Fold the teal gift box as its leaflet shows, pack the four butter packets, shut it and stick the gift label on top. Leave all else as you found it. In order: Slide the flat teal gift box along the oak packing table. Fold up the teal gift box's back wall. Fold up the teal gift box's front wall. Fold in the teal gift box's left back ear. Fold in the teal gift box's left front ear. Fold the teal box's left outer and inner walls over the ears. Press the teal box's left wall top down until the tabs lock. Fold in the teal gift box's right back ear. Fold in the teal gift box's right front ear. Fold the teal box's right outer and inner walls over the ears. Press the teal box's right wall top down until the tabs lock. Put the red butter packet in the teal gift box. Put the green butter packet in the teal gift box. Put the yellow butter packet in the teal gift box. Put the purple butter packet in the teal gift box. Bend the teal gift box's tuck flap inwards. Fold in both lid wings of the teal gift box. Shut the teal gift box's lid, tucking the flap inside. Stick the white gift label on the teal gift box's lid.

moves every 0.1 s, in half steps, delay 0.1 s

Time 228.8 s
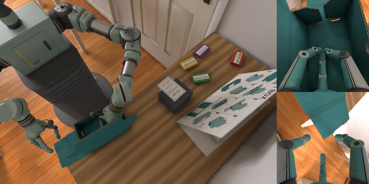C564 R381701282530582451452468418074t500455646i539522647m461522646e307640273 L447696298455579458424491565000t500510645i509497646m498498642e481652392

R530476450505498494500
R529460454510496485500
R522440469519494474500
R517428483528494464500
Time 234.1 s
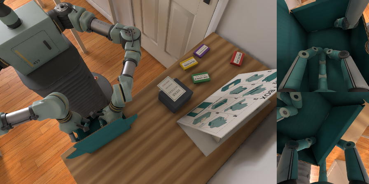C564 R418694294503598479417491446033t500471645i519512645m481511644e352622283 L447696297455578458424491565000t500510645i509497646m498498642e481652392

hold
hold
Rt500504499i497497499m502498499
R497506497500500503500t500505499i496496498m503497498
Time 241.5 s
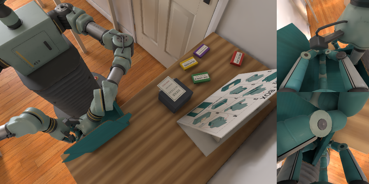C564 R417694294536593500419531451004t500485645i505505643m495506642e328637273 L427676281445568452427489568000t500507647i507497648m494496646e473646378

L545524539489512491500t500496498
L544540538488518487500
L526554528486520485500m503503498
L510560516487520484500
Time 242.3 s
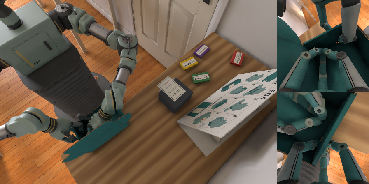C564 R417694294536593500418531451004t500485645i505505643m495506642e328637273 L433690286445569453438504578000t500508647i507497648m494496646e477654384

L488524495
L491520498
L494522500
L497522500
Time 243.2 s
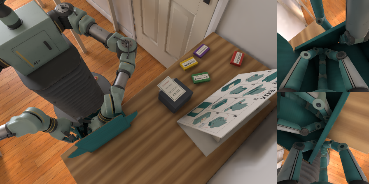C564 R417695294535594500418531451005t500484645i506505643m495506642e329637273 L431696285446569452438505578000t500508647i508497647m496496645e475658383

Rt500518490i483488487m515488488 Lt500484490i480510486m514510488
Rt500517491i484489489m513489490 Lt500475483i469516474m525516477
Rt500519489i482488486m516488487 Lt500473481i466518469m528518473
Rt500517491i484489488m513489490 L494510500
Rt500519489i482488486m516488487 L494514500501500498500
Ri482487485m516487487 L494518500504500495500t500474482i465517470
Rt500521488i480487484m518487485 L494522500505500494500
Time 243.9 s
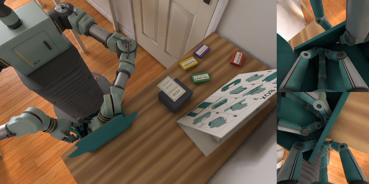C564 R417695294535594500418531451005t500484646i506505643m495506642e329637273 L431696285447570452438506578000t500506646i507499647m498496644e475658383

Rt500523486i478485481m520485483 L494526500507500492500
Rt500524485i476484479m521484481 L496530499508500491500
L496534499508500491500
L496534499
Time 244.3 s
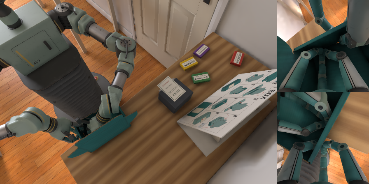C564 R417695294535594499418531451005t500484645i506505643m495506642e329637273 L431696285449573454438507578000t500505646i507498647m498496644e474656382

hold
L496534499505500497500
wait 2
R497496503t500516491i484489487m515489488 L494534500
R495494503t500504499i496497498m504497498
R492494503500500500500t500499500i501500500m499500500
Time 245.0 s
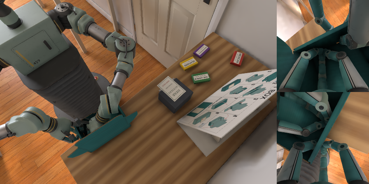C564 R417695294535593499418531451005t500484646i506505643m496506642e329637273 L431696285450573454438506578000t500505646i507498647m498496644e474656381

R490494505t500498500i502501500m498501500
R489496504t500497499i502502500m497502500
R490500502t500496499i505504500m494504500
R492500501t500495500i508504502m491504502 L494534500
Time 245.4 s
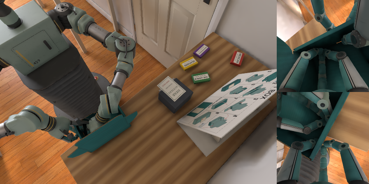C564 R415694295535593499418530451013t500479646i509507644m492508643e328636273 L431696285450573454438507578000t500505645i506498647m497496644e474656381

Rt500495500i509504502m491503503
Rt500497501i507503502m492502503
Rt500501500
Ri503501501
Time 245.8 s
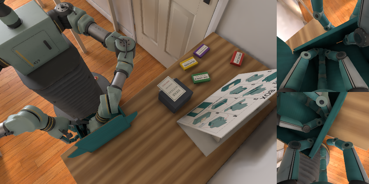C564 R415694295535594499418530451029t500475646i518511646m482511646e327637273 L431696285450573454438507578000t500505645i506498647m497496644e474656381

hold
Rm499500501
Rt500501501
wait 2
R500502497
R501502496
hold
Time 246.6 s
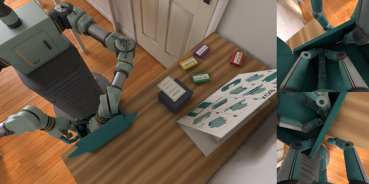C564 R415694295535594499418530451029t500477647i519511646m481511647e327637273 L431696285450573454438507578000t500505645i506498647m497496644e474656381

R500500497
Rt500500499
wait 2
R499472504494498489500t500501500
R498444511486496480500t500501500
R494420516482500469500
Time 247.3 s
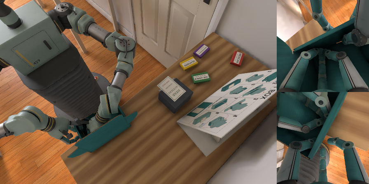C564 R415694295536593499419531451029t500477646i519511646m481511647e327637273 L431696285450573454438506578000t500505645i506498647m497496644e474656381

R490418515486504464500t500504500i497498500m504498500
R489436504503502466500t500505500m505497500
R491458492522496471500i496498500
R492476482534492476500t500505500i496498500m505497500
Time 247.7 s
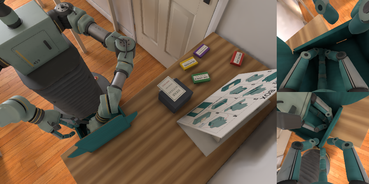C564 R414681297553584491425542448024t500480646i518510646m483510647e319634273 L431696285450573454438507578000t500505645i506498647m497496644e474656381

R493482478538490477500t500505500i496498500m505497499
R493482478540490479500t500505500i496498500m505497500
R494482479540490479500t500505500i496498500m505497500
R499484480540490479500t500505500i496497500
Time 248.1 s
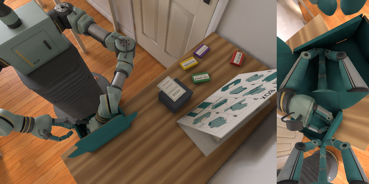C564 R413677295563577511434561455012t500486646i513508646m489507647e308642272 L431696285450573454438507578000t500505645i506498647m497496644e474656381

R505490478535490480500t500505500i496497500m505497500
R521498479530492484500t500505500i496497500m505497500
R537504479523494486500t500505500i496498500
R548508481522494487500i496498500
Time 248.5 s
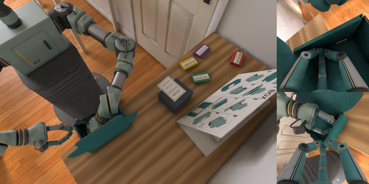C564 R415675291571564530445577467001t500492647i509505647m493504648e305651273 L431696285450573454438507578000t500505645i506498647m497496644e474656381

R550512482518494489500i495497500m503498499
R536508486514496493500t500505497i495497497m507495496
Rt500506497i494497496
hold
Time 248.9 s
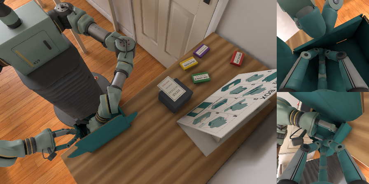C564 R422676289573557538450582473000t500493648i507504648m494504648e310655272 L431696285450573454438506578000t500505645i506498647m497496644e474656381

Ri495497497m507495496
hold
hold
R500512500
R498524499
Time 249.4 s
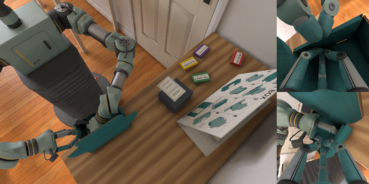C564 R422676289573556539451583474000t500493647i507504647m494504648e311656272 L431696285450573454438507578000t500505645i506498647m497496644e474656381

R498528499m507496496
R500524497t500505497
R500518497m506496496
R498518499
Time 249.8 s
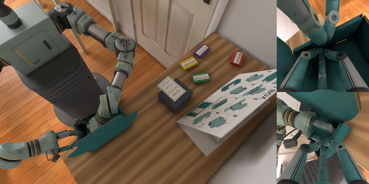C564 R422680289573556539451583474000t500493647i507503647m494503648e310658273 L431696285450573454438507578000t500505645i506498647m497496645e474656381

R498520499500500500500t500505497
R498524499m506499497
R498526499t500506497
R498530499
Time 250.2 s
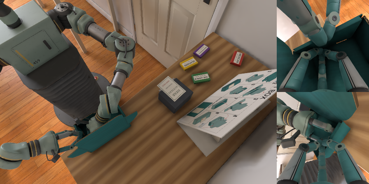C564 R422681289574555539452584473000t500490648i507500646m494499646e309659273 L431696285450574454438507578000t500505645i506498647m497495645e474656381

R498534499t500507497m506502498
R498538499m505504498
R498542499t500508496i495504499
R500542500t500508496i496505499
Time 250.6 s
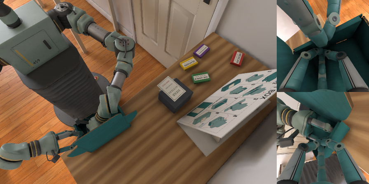C564 R422682288575554539453584473003t500487649i507496644m493495645e309660273 L431696285450574454438507578000t500505645i506498647m497495645e474656381

R500540500
R500538500m505509500
Rt500509496
Ri496509501m504511501
Ri497509501m504511501
Rt500509496
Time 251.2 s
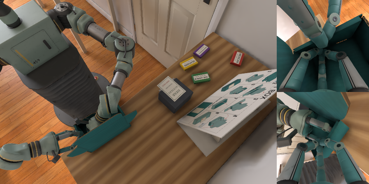C564 R422683288575554539453584473006t500485649i507494643m493493643e309661273 L431696285450574454438507578000t500505645i506497647m497495645e474656380

Ri497510501m504512501
hold
R502530501 L496530502
R502520501t500508496m503512501 L496524502
R502508501m503513501 L496518502
R503498503 L496512502
R510496503t500507497i498509501 L505508504
